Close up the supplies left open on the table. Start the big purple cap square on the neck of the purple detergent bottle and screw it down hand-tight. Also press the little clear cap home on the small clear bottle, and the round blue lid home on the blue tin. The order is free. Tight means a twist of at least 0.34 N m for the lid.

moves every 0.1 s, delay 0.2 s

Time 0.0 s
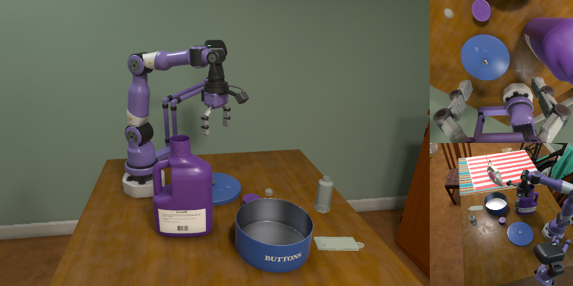C523 R502582459500600500439500421082

hold
R499504503500499500500
R498512507500498500491
R498522513499498499500
R497532519498499497488
R495538523497499495500
R494542526496499495487
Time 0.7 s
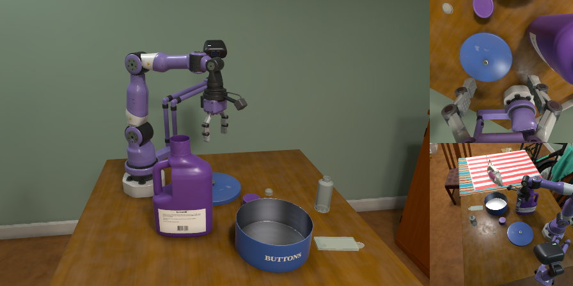C523 R501589464501600499441500419071

R495543527496499495500
R495543527497499494488
R495542525497500494500
R496541522497500495497
R497534517498499496500
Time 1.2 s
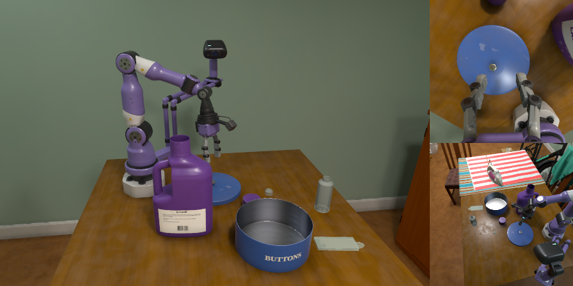C523 R498613478512599491442499419043

R498523510
R499513505500500499500
hold
hold
R500500500
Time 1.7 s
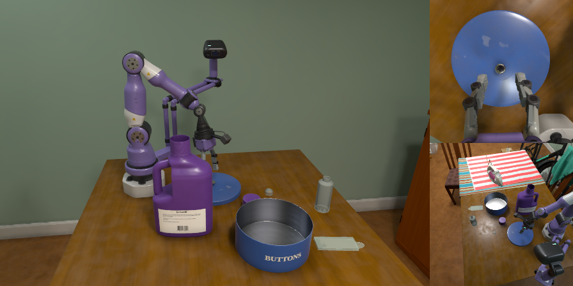C523 R497627484517598487442499418041

R501506500
R502513499
R502517499
R501519499
R501517499
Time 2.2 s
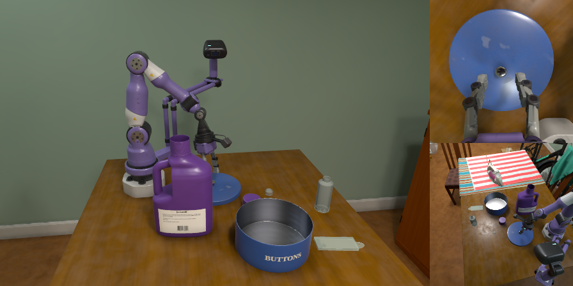C523 R497631484517598488442500418041

R501512500
R500506500
hold
hold
R500500500500500500472
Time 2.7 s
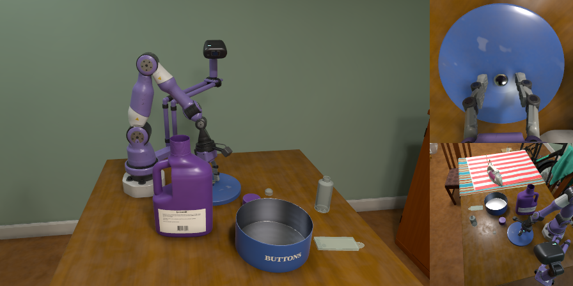C523 R498638484517598488442500418041

hold
hold
hold
hold
hold
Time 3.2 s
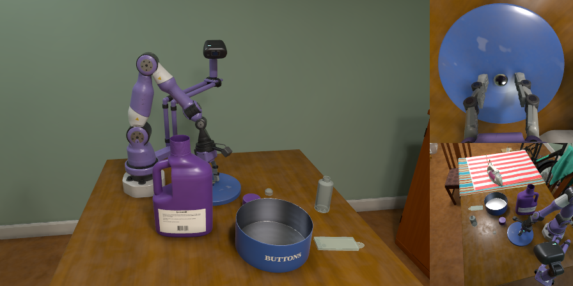C523 R498638484517598488442500418033

hold
hold
R500494500
R501486499500500500490
R506474497500499499500
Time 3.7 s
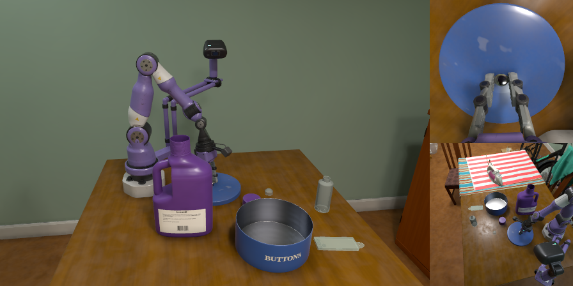C523 R497637484517598488442500418020

R511463495499497499500
R518457489499497499500
R525457483499498498500
R530463476498499497500
R534469471
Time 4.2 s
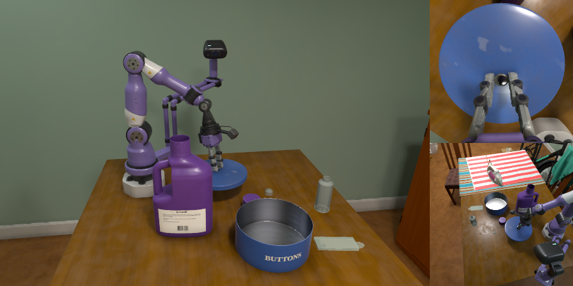C523 R505617479519597488446500416020

R535475466498500498500
R535481461498501497500
R533487457498501497500
R530491454498502497500
R526496451498502497500
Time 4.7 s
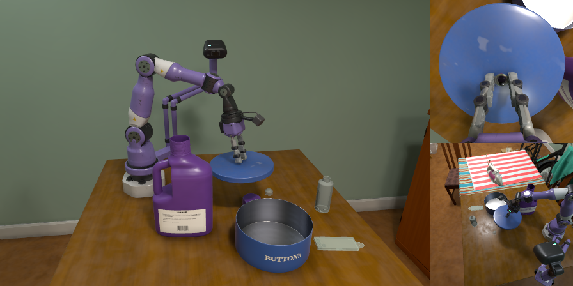C523 R522605462522597486445500416020

R521500449497502497500
R516504447497502497500
R512508447498502498500
R508511448498502498500
R504513453498502497500
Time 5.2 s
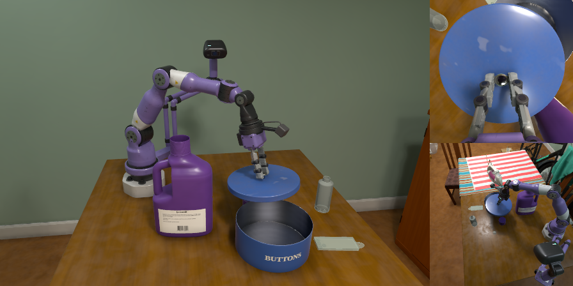C523 R534604434525595483443500418020

R503513466498501498500
R502511479
R501507489499501499500
hold
hold
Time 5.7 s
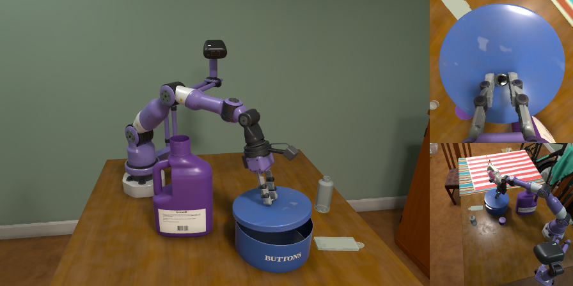C523 R536611415528594480441500419020

hold
R500503500
R500507499
R501507498
R501504498
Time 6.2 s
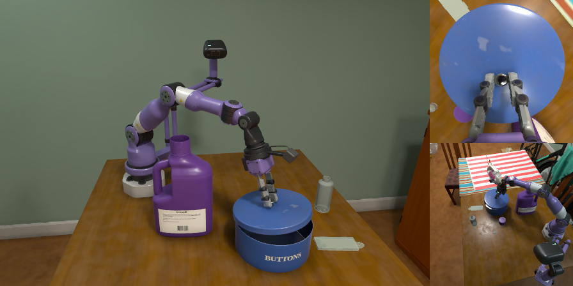C523 R536612415528594480441500420020

R503502498
R504501497500500501500
R504503497502500503500
R504506498504500505500
R503506498504500505500
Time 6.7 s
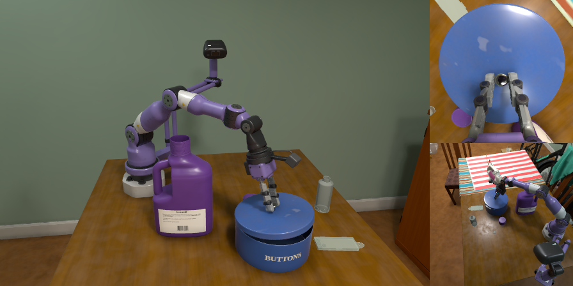C523 R537614414526594480441500420020

R502506498504500505500
R501507499503500504500
R501507500501500502500
R500506500501500501500
R500505500
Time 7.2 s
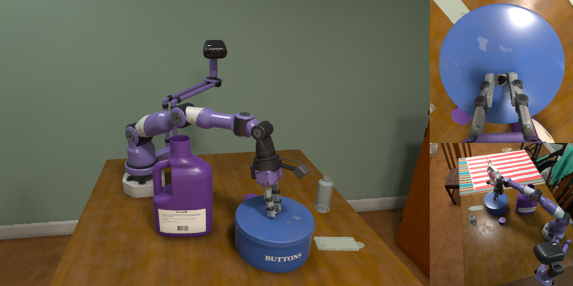C523 R539618413517598487441500420020

hold
hold
R500502500
R500504500
R500506500
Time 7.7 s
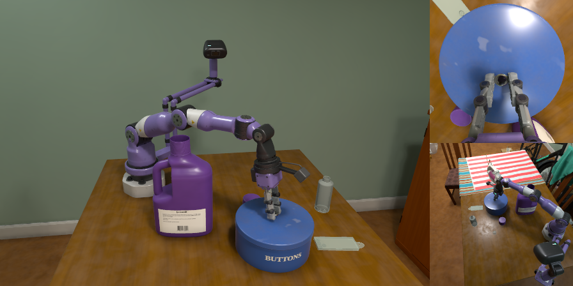C523 R539620413517598488441500420020

R500507499
R500508499
hold
hold
R500504499
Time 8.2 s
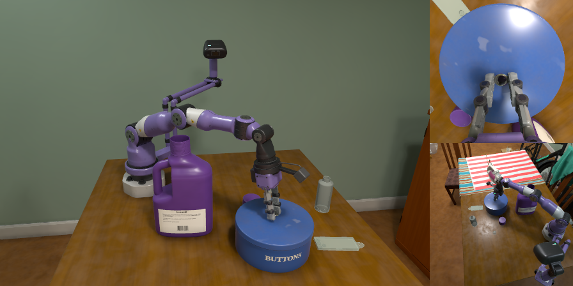C523 R539620413517598488441500420020

R500502499500500501521
hold
hold
hold
R500501500
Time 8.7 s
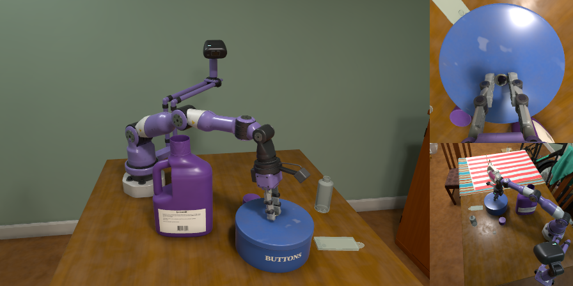C523 R539620413517598488441500420020

hold
hold
hold
R499493503
R498486508500499499500
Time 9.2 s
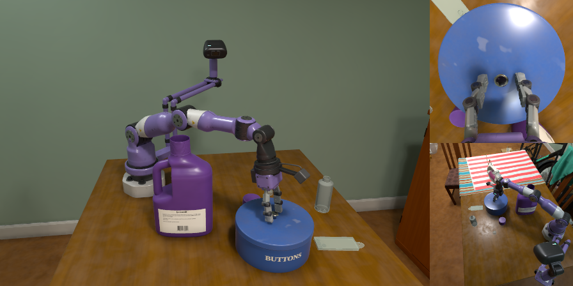C523 R539620413516598488441500420041

R499486518498497497500
R499489526497497495500
R500491532496496494503
R501497541494494492500
R501504549494493490500
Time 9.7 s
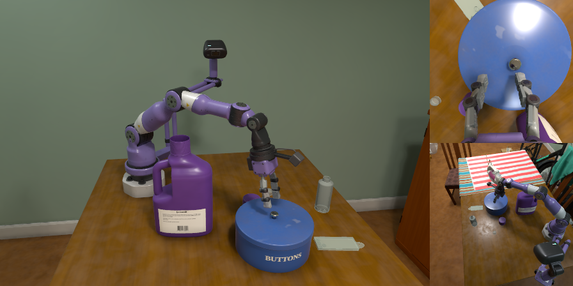C523 R538614422523596485444500417041

R502509551494493489500
R503512550495492489504
R503515549495491489500
R503518549495491489500
R503520548496491488500
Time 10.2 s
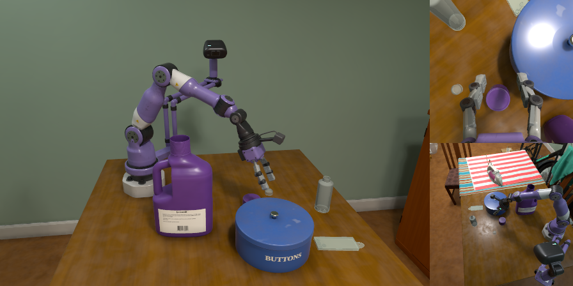C523 R540617449545587478456500410045

R503522546496491488500
R503524541497492489500
R502523533498494491500
R501518523499496495500
R501511513500497498500
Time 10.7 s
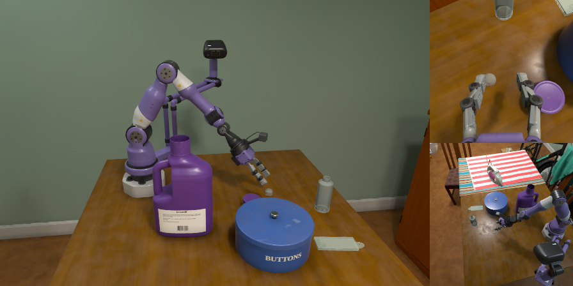C523 R541629474566572479470500404045

R501505505500498499500
R500502501
hold
hold
R503505499
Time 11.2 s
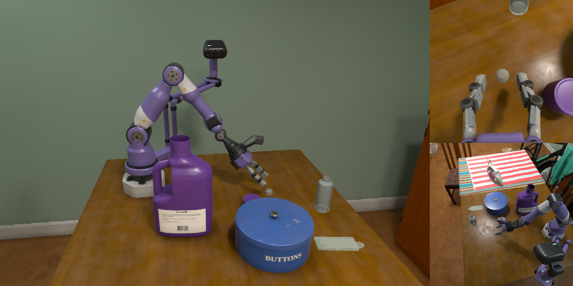C523 R541633479569569481474500403045

R507511498
R508515497
R508516498
R505515499
R501512499
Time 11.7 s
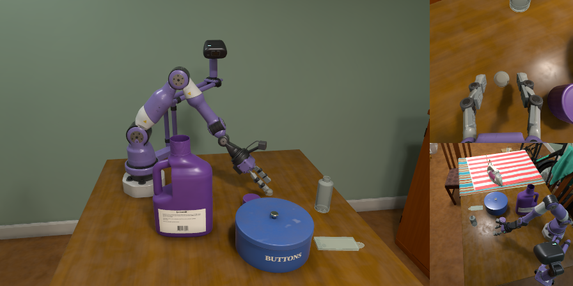C523 R545639478569570481474500403045

R500506500
hold
hold
R500500500500500500477
hold
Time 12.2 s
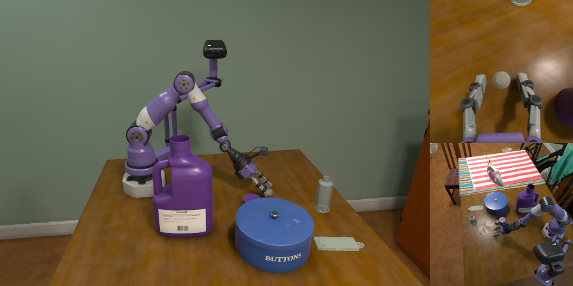C523 R545642478569570481474500403046

hold
hold
hold
hold
hold
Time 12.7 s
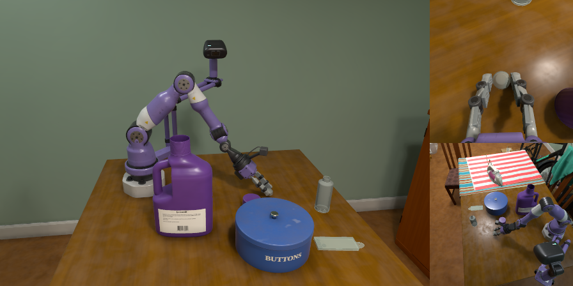C523 R545642478569569481474500403026

hold
R503492498500501500495
R508483495500501499500
R518475489499502496500
R528469484497503491500
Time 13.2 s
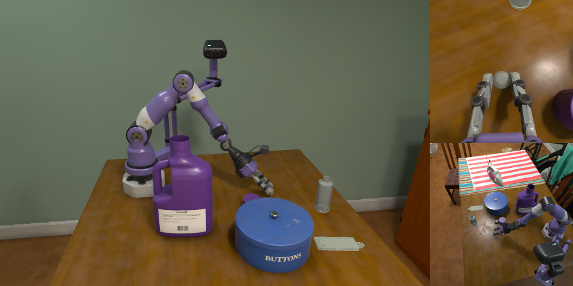C523 R547639477570569481473500404026

R533467481496503489500
R536467479496503488500
R537467477496503487500
R536467478496503487500
R535471479496502488500
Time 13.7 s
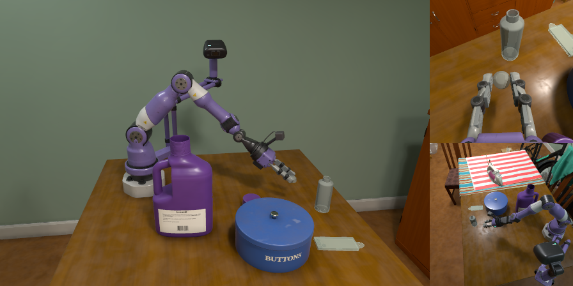C523 R563623467579555474468500405026

R533476480496502490500
R525487484497502493500
R516497489498501495500
R508500495
R503501499
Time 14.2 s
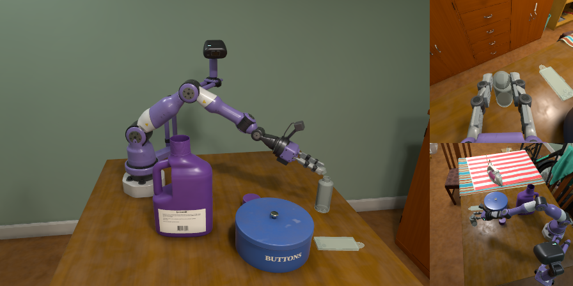C523 R580611457586539467464500407026

hold
hold
R500504500500500501500
R500508500501500502500
R501507500502500504500
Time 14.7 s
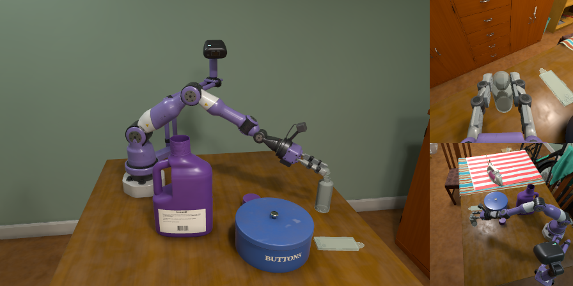C523 R581611456587538467464500407026

R501504499502500506500
R502502499502500506500
R503501499502500505500
R503500499502500505500
R503500499502500505500
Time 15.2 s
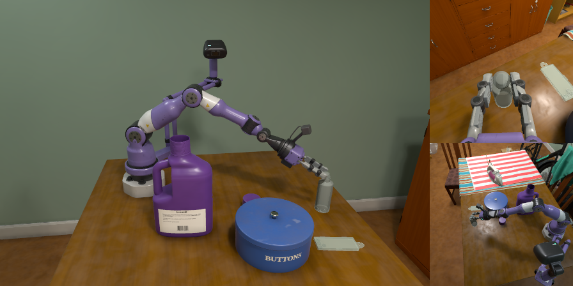C523 R582614456583546468464500407026

R504500499503500508500
R503500499504500511500
R503501498505500513500
R502501499505500514500
R500502500504500509500
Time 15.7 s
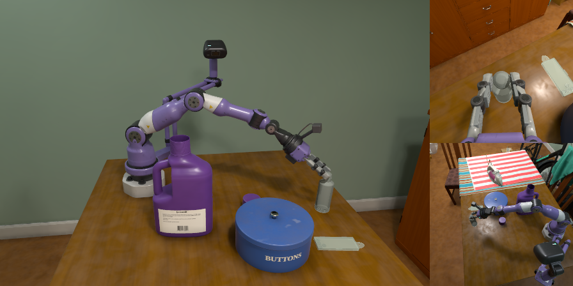C523 R584614455574561472464500407026

R499502500502500503500
R499503500500500501500
hold
R500502500
hold
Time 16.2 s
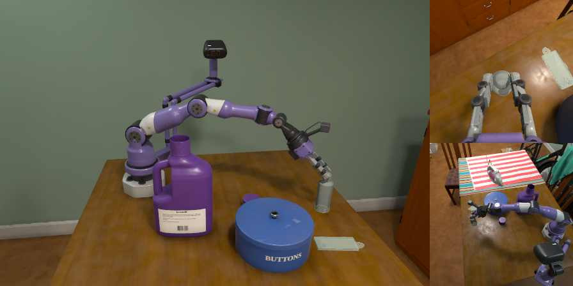C523 R584614455567570475464500407026

hold
R500500500
R500498500
hold
hold
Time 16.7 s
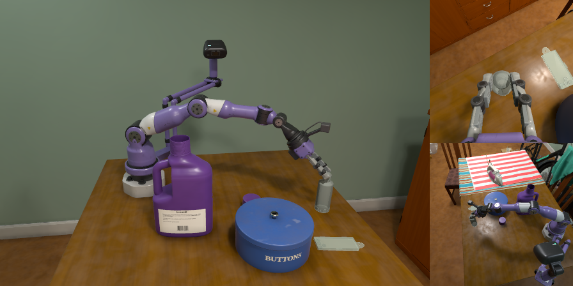C523 R584613455566570475464500407026

hold
R499499500498495494500
R496499500496488488500
R494500500497483486500
R495501500498480487500
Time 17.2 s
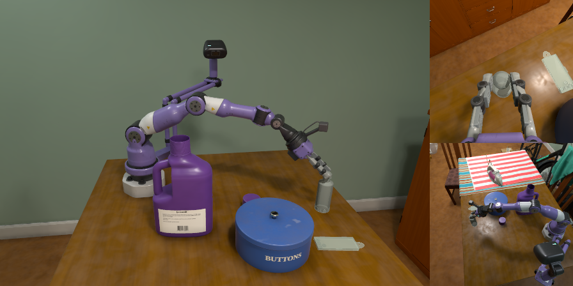C523 R584613455572565477470500405026

R497502499499481490500
R498502498499485492500
R500502498500491496500
R502501499500497500500
R503500500500500503500
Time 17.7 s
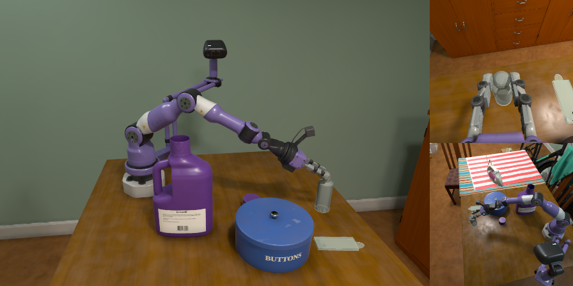C523 R582614454587549501501500400026

R503500501500501505500
R504500500500500508500
R504500500500500512500
R503500500500500515500
R503500500499500515500
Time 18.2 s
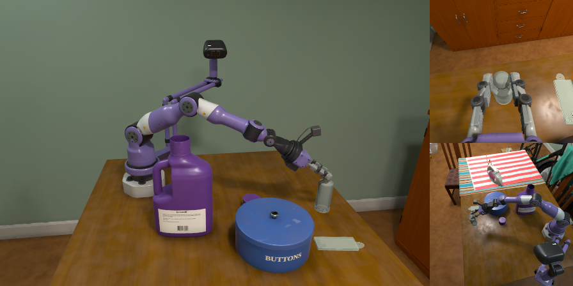C523 R584614454580560502502500400026

R501500500499500509500
R499500500500500503500
hold
hold
R500502500500500500490
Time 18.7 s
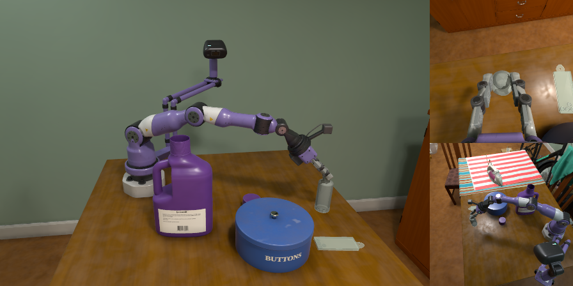C523 R584614454571571502502500400026

R500504500
R500505500
R500505500
R500505500
R499506500500500501500
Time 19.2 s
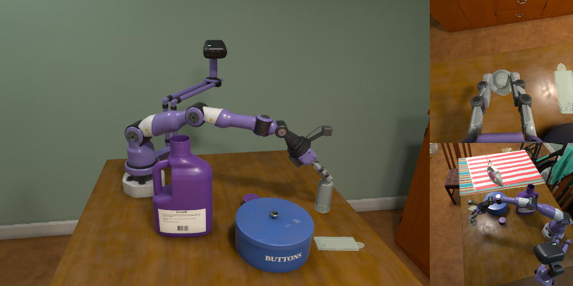C523 R584615454571571502502500400026

R499508500
R499510500
hold
hold
R500509500
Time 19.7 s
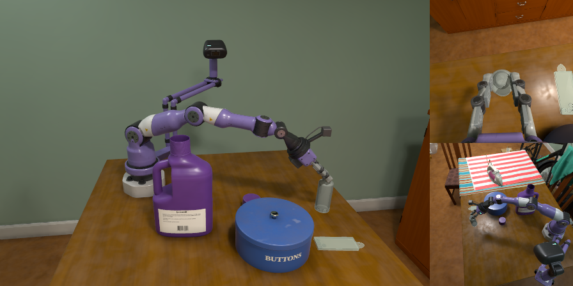C523 R584616454572570502502500400025

hold
hold
R499506500
R499502500
R500498500
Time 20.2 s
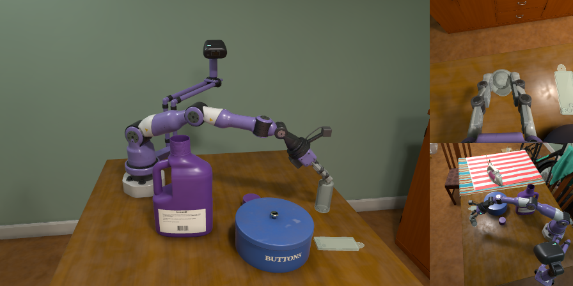C523 R584616454571570502502500400025

R500495500
hold
hold
hold
R500502500
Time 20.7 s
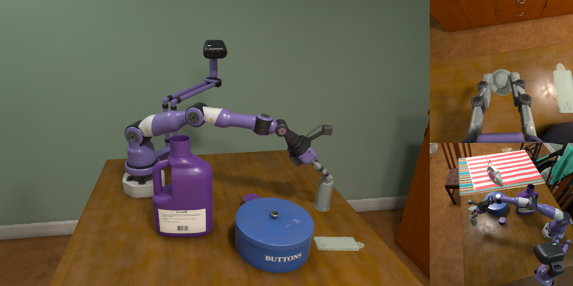C523 R584615454570571502502500400025

R500504500500500500522
hold
hold
hold
hold
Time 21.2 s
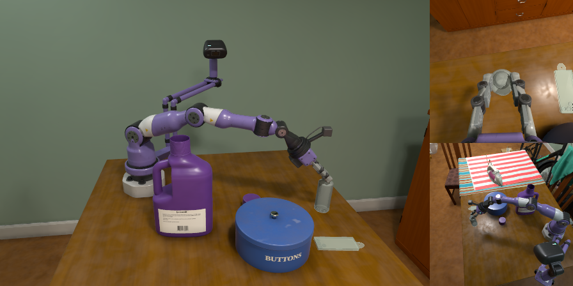C523 R584616454570571502502500400025

hold
hold
hold
hold
hold
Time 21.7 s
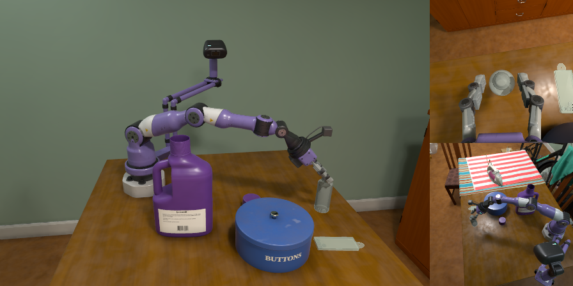C523 R584616454570571502502500400047

R494496500500501500500
R486493500500500501505
R475492501500495507500
R464494501499490513513
R456499501498486518500
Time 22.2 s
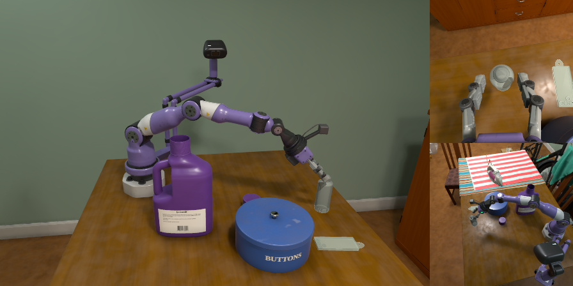C523 R580614454569573502503500400047

R452505502497484521520
R450510501495483522500
R450514501494483522507
R451517500493483521500
R453519500492484520507
